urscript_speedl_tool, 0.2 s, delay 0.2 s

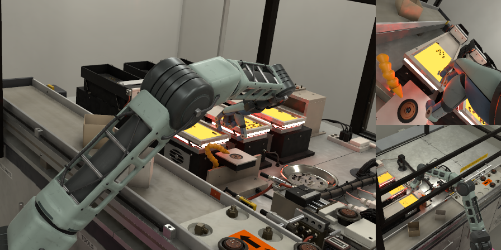R 173 498 1332, -4 100 3, -73 -5 68, 38, tips 13 5 95, 13 74 96, 5 37 62, -8 34 55, -18 32 50. Camera 644, 4 34 94, 99 -11 0

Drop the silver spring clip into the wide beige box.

speedl(in_tool([-0.001, -0.006, 0.022, -0.03, -0.02, 0.00]), a=5)
rq_move(135)
set_thumb([0.000, 0.000, 0.000])
set_index([0.000, 0.000, 0.000])
set_middle([0.000, 0.000, 0.000])
set_ring([0.000, 0.000, 0.000])
set_little([0.000, 0.000, 0.000])
